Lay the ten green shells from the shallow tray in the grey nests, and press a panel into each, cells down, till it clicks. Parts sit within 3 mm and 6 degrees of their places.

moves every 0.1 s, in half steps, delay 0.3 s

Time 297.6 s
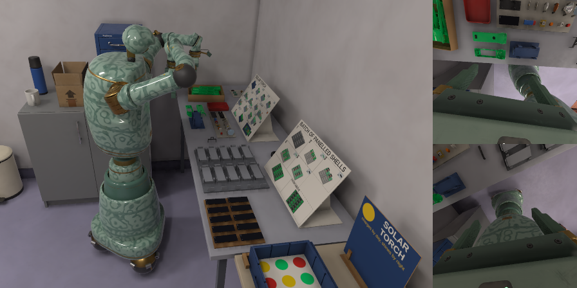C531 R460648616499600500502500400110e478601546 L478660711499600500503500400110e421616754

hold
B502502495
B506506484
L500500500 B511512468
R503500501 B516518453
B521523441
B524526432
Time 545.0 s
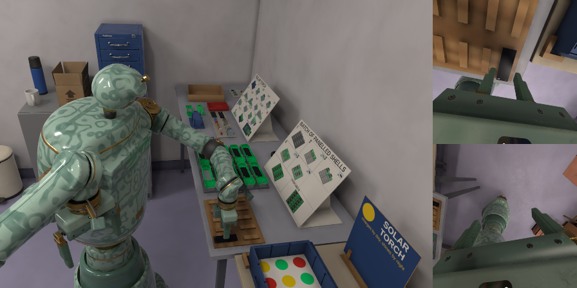C531 R442649374501600500436501423110e392632337 L522713452500600500520500402040e510670523

L504526500
L505534502
L505532502
L503526501
L500518500
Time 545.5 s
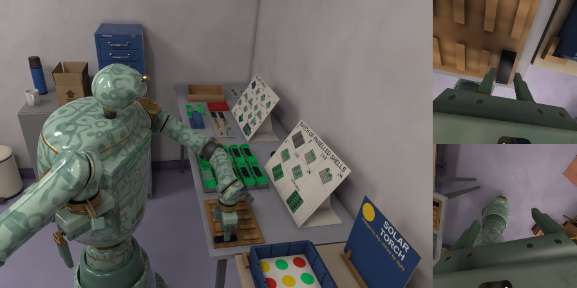C531 R442649374501600500436501423110e392632337 L522717452500600500520500402040e509671523

L500510500500500500500
L498506501
hold
hold
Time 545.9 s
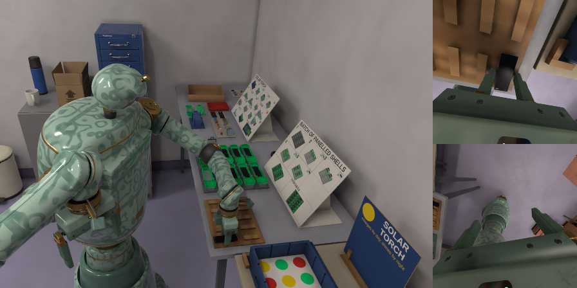C531 R442649374501600500436501423110e392632337 L523722452500600500520500402040e507675523

hold
L500500500500500500487
hold
hold
hold
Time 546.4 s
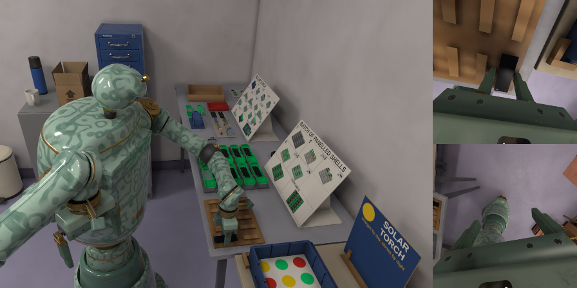C531 R442649374501600500436501423110e392632337 L523722452500600500520500402040e507675523

L500496500500500500493
L500492500500500500504e499502498
L498480501
L498466501
L498450510500504500500
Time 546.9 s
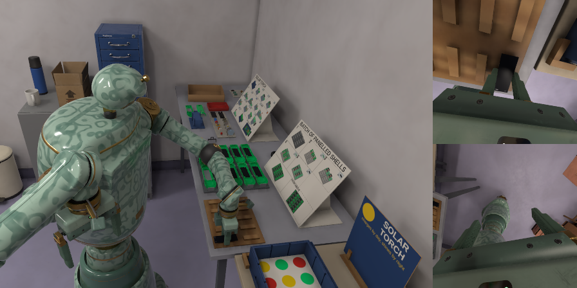C531 R442649374501600500436501423110e392632337 L523722452500600500520500402031e507675523

L495438524500512500500
L488444555500526500500
L482464590501544502500e504490587
L475484617503556501500e488508609
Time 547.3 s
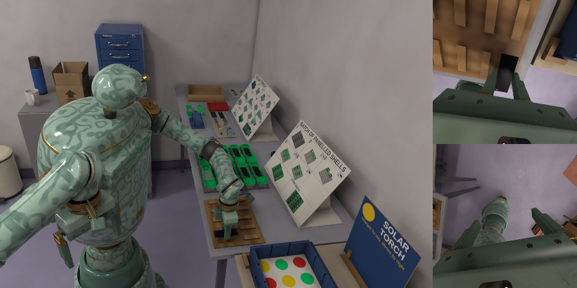C531 R442649374501600500436501423110e392632337 L523714454500600500518500402031e509672523

L473494626503560501500e475512617
L474500628503562501500e465510619
L474502628503562501500e455508619
L473502626503562503500e444504615
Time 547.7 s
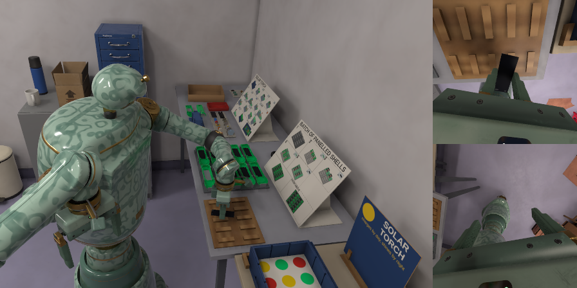C531 R442649374501600500436501423110e392632337 L519707473501600499486499401031e510669540

L472500629503562501500e433500613
L472500629503562501500e421496611
L472502629503562501500e411486607
L474502628503562501500e403470604
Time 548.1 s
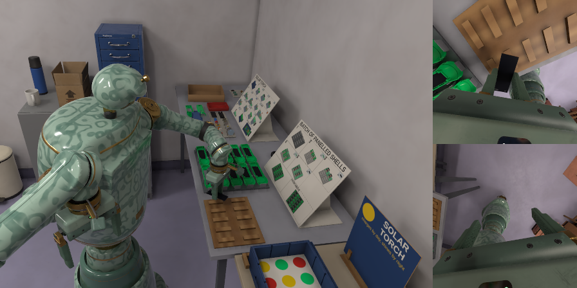C531 R442649374501600500436501423110e391632337 L514707498500600499445499417031e501671565

L472502629503562501500e395450601
L474502617503558501500e401428589
L477504599503548501500e419408571
L485508573502536499500e447404549
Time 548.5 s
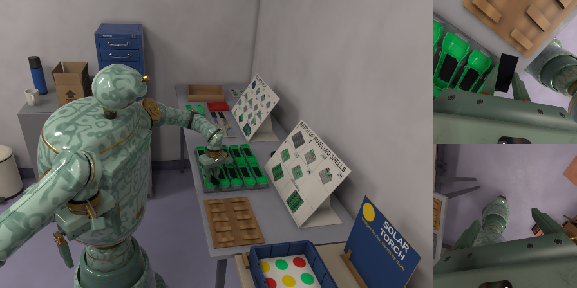C531 R442649374501600500436501423110e392632337 L509708525500600499414499448031e483668587

L492512547502524499500e472418527
L497512523502514499500e492444512
L499508509e500472504
L499504503e500496500
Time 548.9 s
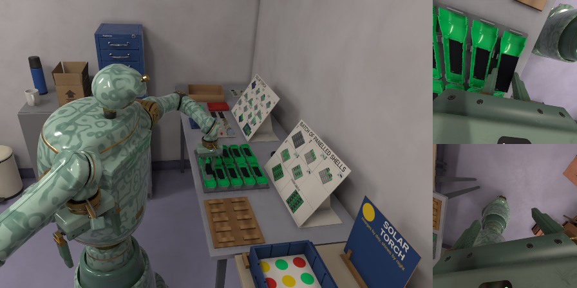C531 R442649374501600500436501423110e392632337 L505709543500600500403500477031e466651603

hold
hold
hold
L498512501
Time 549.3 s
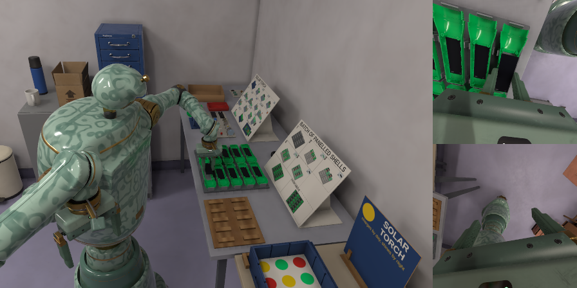C531 R442649374501600500436501423110e392632337 L504711545500600500402500481031e465644604

L497522503
L497524503
L498518501
hold
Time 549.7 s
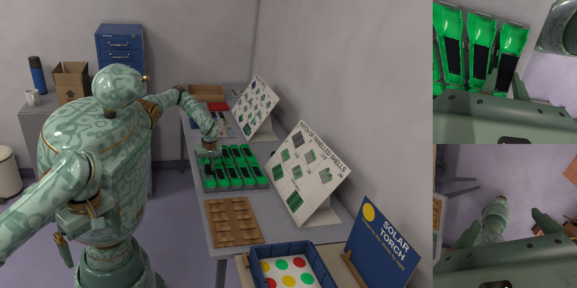C531 R442649374501600500436501423110e392632337 L504713545500600500402500481031e465645604

L500504500
hold
hold
hold
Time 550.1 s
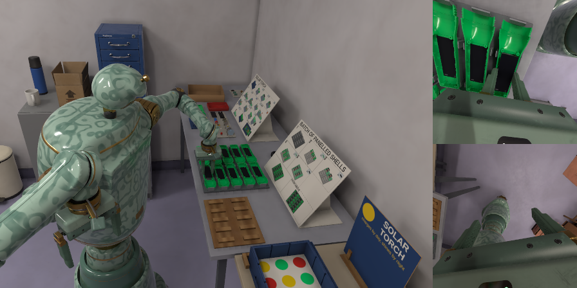C531 R442649374501600500436501423110e392632337 L504716545500600500402500481031e464648604

hold
L499498498500500500510
L499496498500500500506
L498496501
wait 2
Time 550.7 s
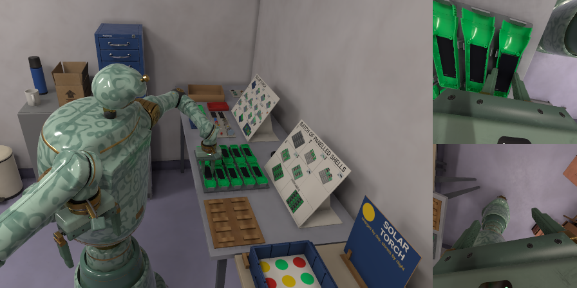C531 R442649374501600500436501423110e392632337 L504716545500600500402500481041e464649604

hold
hold
hold
hold
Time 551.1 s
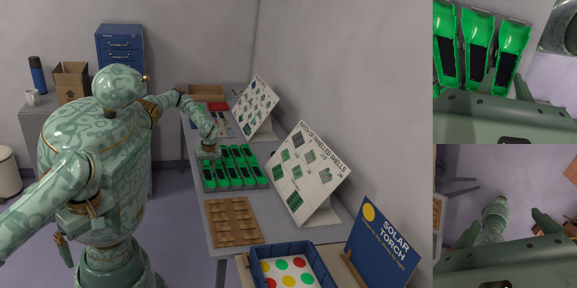C531 R442649374501600500436501423110e392632337 L504715546500600500402500481037e464647604

L502498499500500500463
L502500499
L499508498
L500516500
L500520500
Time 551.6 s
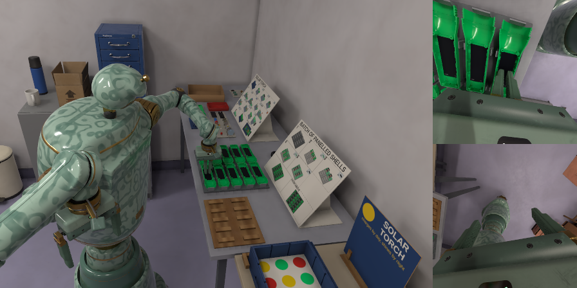C531 R442649374501600500436501423110e392632337 L504715545500600500402500481000e464648604

L500520500
L498518501
L498522501498500501500
hold
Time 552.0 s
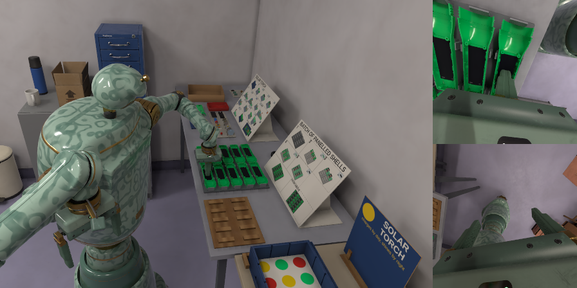C531 R442648374501600500436501423110e392632337 L504718545500600500402500481000e463652604

L498516501
L498490501
L498466501
L500464500e506464504
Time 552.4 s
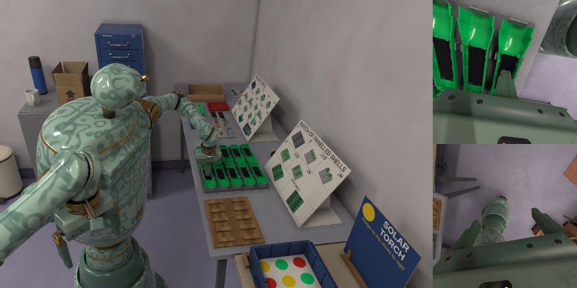C531 R441649374501600500436501423110e391632337 L504718545501600500402501481000e463652604

Le501488502
hold
hold
L500488500500500500540e506476500
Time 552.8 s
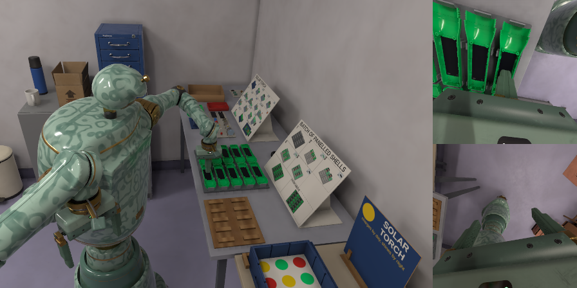C531 R442649374501600500436501423110e392632337 L504713545500600500402500481000e464645604

L500474500500500500540e511448500
L500460500500500500540e516414497
L498448501500500500540e512396493
L498428501500500500540
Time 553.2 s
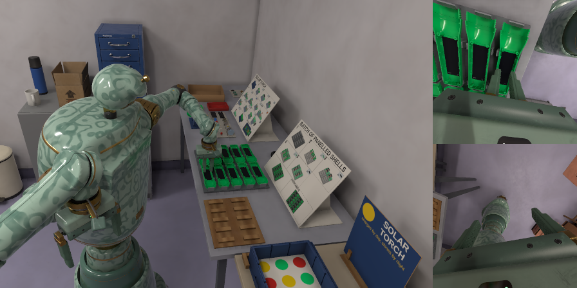C531 R442648374501600500436501423110e392632337 L504712545500600500402500481034e465644604

L497416508500498500530
L486432534500494500500
L476456562500488500500
L468474585498482501500
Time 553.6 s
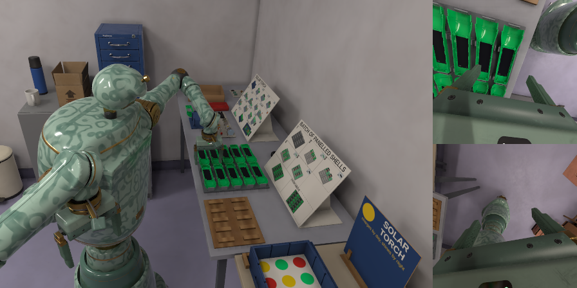C531 R442649374501600500436501423110e392632337 L504699546500600500402500481109e467624603

L462486601499478503500
L456496612501476502500
L450500619501476502500
L448500619503476501500
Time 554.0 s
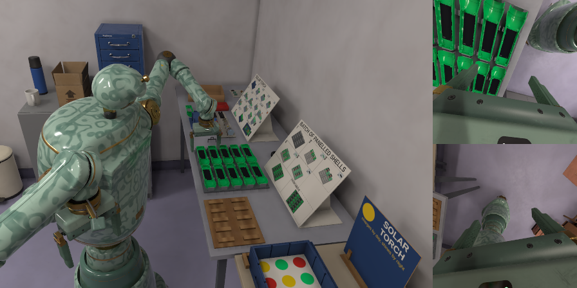C531 R442649374501600500436501423110e392632337 L499691559501600499404500471110e452604601

L446500618503476501500
L449500611503476501500e438496487
L456500592501480502500
L466500573501486502500
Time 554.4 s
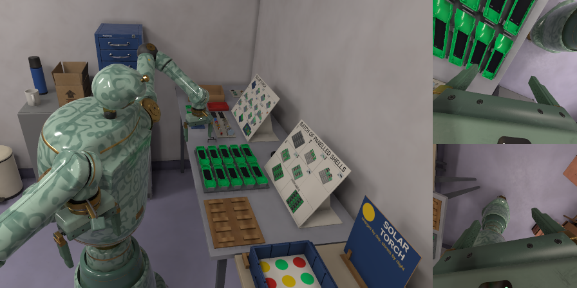C531 R442649374501600500436501423110e392632337 L490691583501600499411500455110e433595597

L475500549501490502500
L486500530503494501500
L492500516
L497498508501498502500
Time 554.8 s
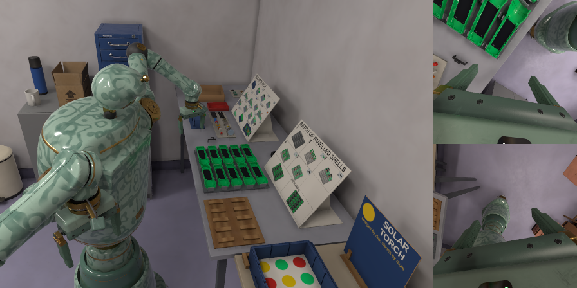C531 R442648374501600500436501423110e392632337 L482691601501600499418500443110e422595595

hold
L500500500
hold
hold
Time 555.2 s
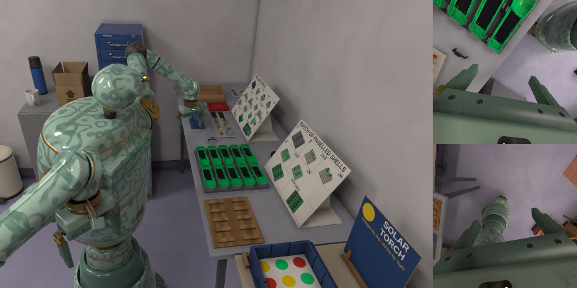C531 R442649374501600500436501423110e392632337 L480691604500600500419500441110e421595595

hold
hold
hold
hold
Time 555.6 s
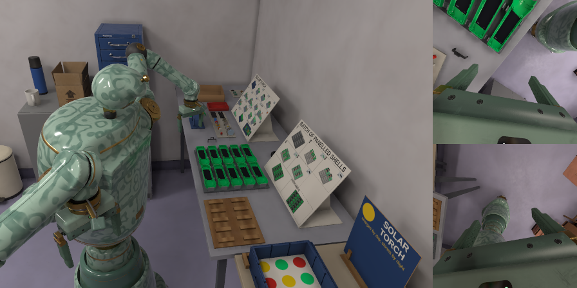C531 R442649374501600500436501423110e392632337 L480691604500600500419500441110e421595595

hold
hold
hold
